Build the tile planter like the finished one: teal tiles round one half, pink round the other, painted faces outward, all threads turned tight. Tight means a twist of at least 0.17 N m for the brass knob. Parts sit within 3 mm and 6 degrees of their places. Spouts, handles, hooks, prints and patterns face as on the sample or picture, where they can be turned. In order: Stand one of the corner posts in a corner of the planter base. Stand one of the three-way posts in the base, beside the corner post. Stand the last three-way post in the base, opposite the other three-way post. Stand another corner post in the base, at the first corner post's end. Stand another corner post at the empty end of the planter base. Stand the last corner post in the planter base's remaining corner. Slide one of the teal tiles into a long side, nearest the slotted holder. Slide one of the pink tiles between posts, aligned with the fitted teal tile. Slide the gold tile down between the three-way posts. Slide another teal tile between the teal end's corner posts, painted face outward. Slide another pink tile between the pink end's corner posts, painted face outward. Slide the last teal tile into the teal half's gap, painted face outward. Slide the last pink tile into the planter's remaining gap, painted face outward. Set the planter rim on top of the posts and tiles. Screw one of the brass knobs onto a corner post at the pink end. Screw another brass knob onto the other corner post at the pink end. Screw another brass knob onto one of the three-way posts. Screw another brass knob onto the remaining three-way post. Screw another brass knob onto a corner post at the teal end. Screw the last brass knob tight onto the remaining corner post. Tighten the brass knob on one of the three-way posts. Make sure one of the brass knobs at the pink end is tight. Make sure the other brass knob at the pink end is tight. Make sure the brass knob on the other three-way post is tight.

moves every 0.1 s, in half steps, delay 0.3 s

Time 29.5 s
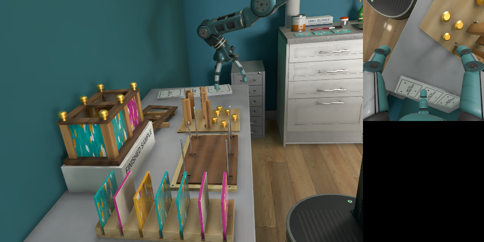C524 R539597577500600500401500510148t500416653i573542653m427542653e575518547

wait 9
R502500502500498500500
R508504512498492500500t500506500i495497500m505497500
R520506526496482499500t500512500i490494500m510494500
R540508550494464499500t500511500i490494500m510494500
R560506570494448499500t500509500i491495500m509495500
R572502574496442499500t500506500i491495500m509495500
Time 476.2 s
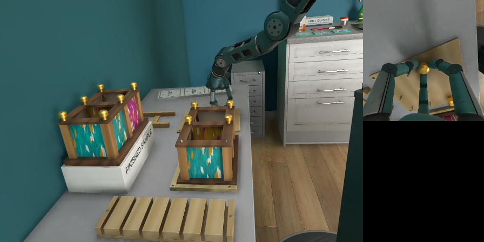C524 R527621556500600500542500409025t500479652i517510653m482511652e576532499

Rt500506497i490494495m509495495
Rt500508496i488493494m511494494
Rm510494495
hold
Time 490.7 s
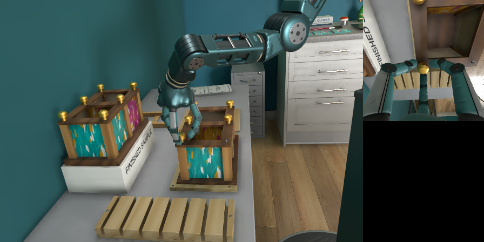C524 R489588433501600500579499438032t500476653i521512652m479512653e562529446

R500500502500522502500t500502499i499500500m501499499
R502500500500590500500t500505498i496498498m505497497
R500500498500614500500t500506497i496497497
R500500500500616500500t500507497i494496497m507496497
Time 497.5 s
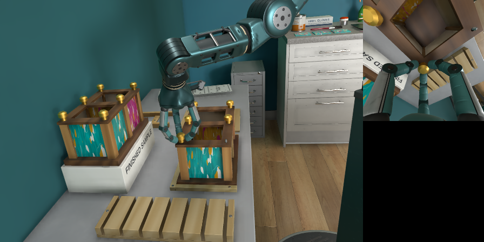C524 R488589433501600500524500403024t500478652i517510651m483510651e551519441

R500500502500382500500t500503501i498499502m502499501
R500500500498382500500i499500502
R500500502500418502500t500504500i498499501m503498500
R500500502500504502500t500505498i494497497m506496497
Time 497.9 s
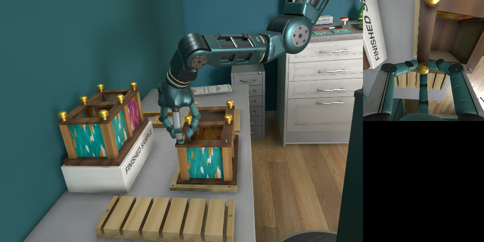C524 R489589433501600500588499452026t500477652i517510651m481511652e564531447

R502500500500578500500t500510495i487493493m513492493
R500500498500612500500t500508496i490495495m511493494
R500500500500618500500t500508496
R500498500500618500500t500509496i490495495m511493494
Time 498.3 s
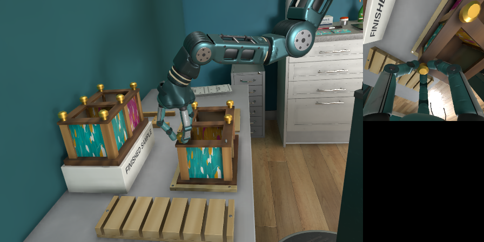C524 R489589433500600500598499480021t500480652i516509652m483510652e569535452

R500498500502618500500t500505498i494497497m507496497
R498498500502612500500t500501500i499499500m501499500
R500498500500590500500t500499500i501500500m499500500
R500498502500512500500t500498500i501501500m499501500
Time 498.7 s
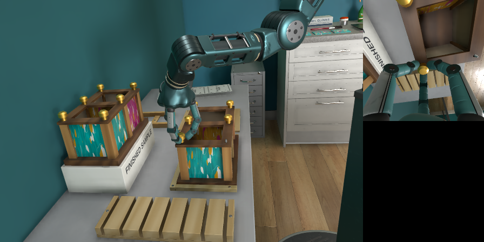C524 R489589433500600499552499414020t500481652i515509651m484509652e560528445

R500500502500434500500t500498500i502501500m498501500
R502502500500394500500t500497500m498501500
R502500500500386500500t500498500i502501500m498501500
R502500500500382500500
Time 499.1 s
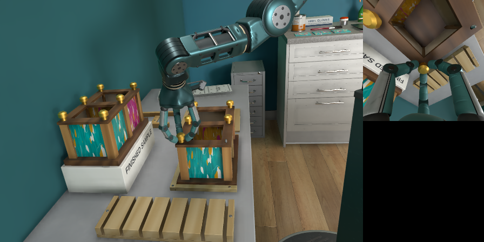C524 R488589433500600500520500402024t500479652i517510652m483510652e551518441

R500500502500382500500t500503500i498499500m502499500
R500500502500384500500t500504500i497498500m504498500
R500500502500398502500t500504500
R500500502500476502500t500504498i494497497m506497497
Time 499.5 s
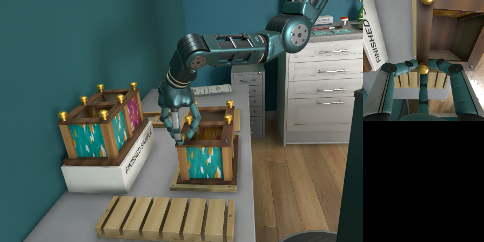C524 R489589433501600500585499447028t500477652i519511652m481511652e563531447

R502500502500560500500t500510495i487492493m512493493
R500500500500606500500t500511495i486492493m514492492
R500498500502618500500t500509496i490494495m511494494
R500498500502618500500t500509496i489494494m512493493
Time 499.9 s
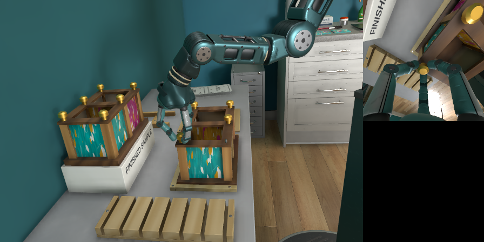C524 R489589433501600500599499485022t500480652i516509652m484510652e569535452

R500498500500618500500t500508497i491495495m510494495
R500498500500614500500t500503499i497498499m504498499
R500498500500606500500t500499500i501500500m499500500
R500498502502572500500t500499500m499501500
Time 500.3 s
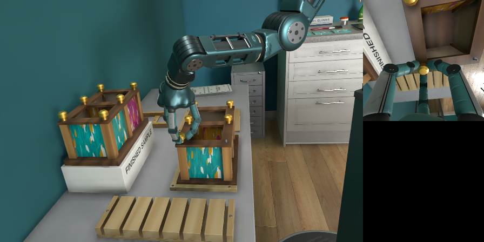C524 R489589433500600500557499418020t500481652i515509651m484509651e561529445

R500498502502532500500t500498500i501501500m498501500
R500498500500508500500t500498500i501501500
hold
R500500500498496500500
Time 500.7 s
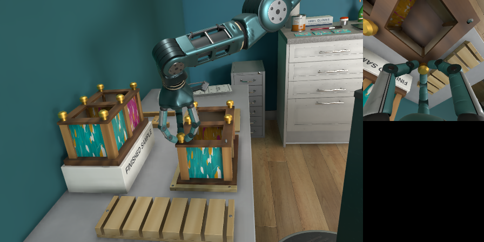C524 R489589433500600500498500400024t500480652i517510652m482510652e548515440

R500502500500464500500i502501500m499501500
R500502500500422500500t500499500m498501500
R502500500500394500500i502501500
R504498501500384500500t500498500i502501500
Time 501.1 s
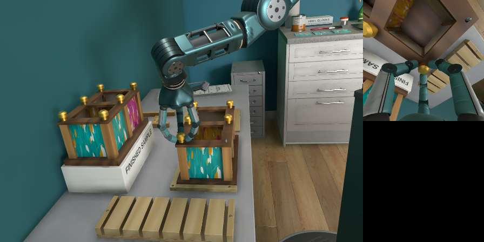C524 R488589433500600499500499400026t500478652i518510652m482511652e547514440

R504500503500382500500m499501500
R502500502500382500500t500500501i500500501m500500501
R500500502500384500500t500504500i497498500m503498500
R500500502500386502500t500504500i496498500m504498500
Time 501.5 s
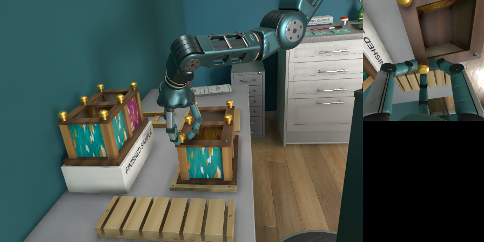C524 R489589433501600499568499426030t500476652i520512652m480512652e560527444

R500500502500450502500t500505500i496498500m504497500
R500500502500538500500t500504499i495497498m505497498
R500500498500598500500t500509496i489494494m511494494
R500500500502616500500t500508496i491495495m509495495
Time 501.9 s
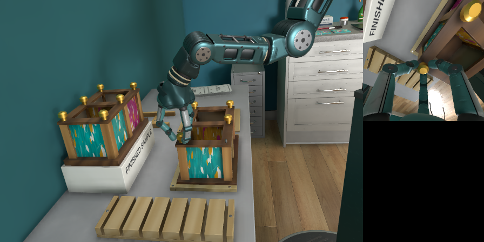C524 R489589433500600500600500496025t500479652i518510652m482510652e568535452

R500498500502618500500m509495495
R500498500500618500500
R500498500500616500500t500503499i497498499m504498499
R500498500500610500500t500499500i501500500m499500500
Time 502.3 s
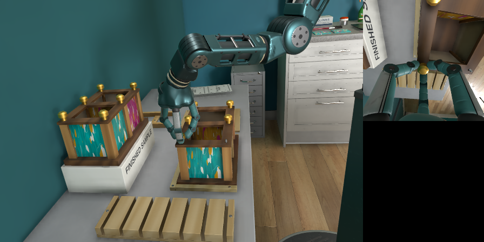C524 R489589433501600500577499436020t500481652i515509651m484509651e565532448

R500498502502560500500
R500498502502478500500t500498500i501501500m499501500
R500500500500414500500t500498500i501501500m498501500
R502500500500388500500t500498500i501501499
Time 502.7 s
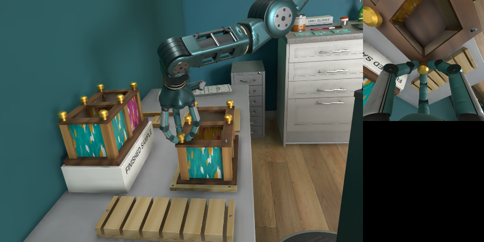C524 R489589433500600499509499400023t500480652i516509652m483510652e552519441

R504500503500382500500
R502500502500382500500t500499500
R500500502500382500500t500504500i499499501m503498500
R500500500500382500500
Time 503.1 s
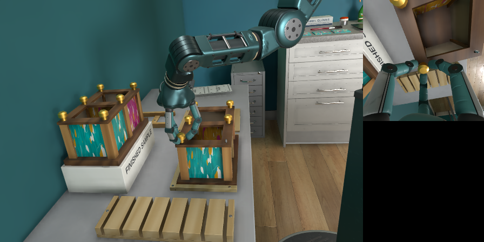C524 R489589433500600500563500422027t500478652i518510651m481511652e559526444

R500500502500426502500t500504500
R500500502500512502500t500502499m502499499
R502500500500584500500t500507497i492495496m509495496
R500500500500614500500t500511494i486492492m515491491
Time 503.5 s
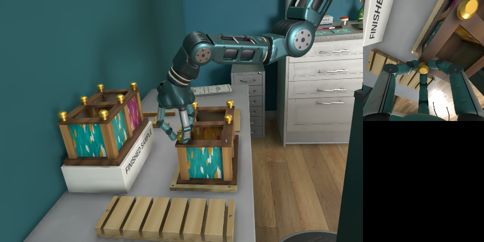C524 R489589433501600500600499492024t500480652i518510652m483510652e568535451

R500500500500618500500t500513494i486492492m516491491
R500500500500618500500i488493493m514492492
R500498500502616500500t500506497i493496497m508496496
R500498502500612500500t500501500i499500500m501500500
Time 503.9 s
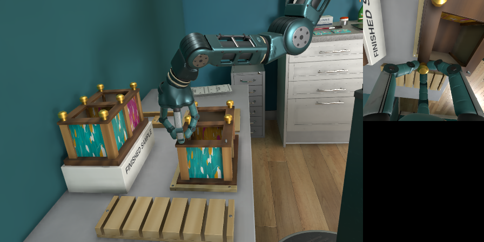C524 R489589433500600499581499441020t500481652i515509651m485509651e565532448

R500498502500584500500t500499500i501500500m499500500
R500498502500504498500t500498500i501501500m499501500
R500500500500428498500t500498500i502501500m498501500
R502500500500390500500t500498500m498501500
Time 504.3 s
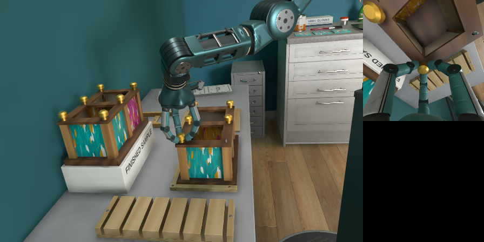C524 R489589433500600499514499401022t500480652i516509651m484510652e553521441

R504500503500384502500
R502500502500384502500t500499500i501501500m498501500
R500500502500382500500t500503501i499499501m502499501
R498500500500382500500t500504501i498499501
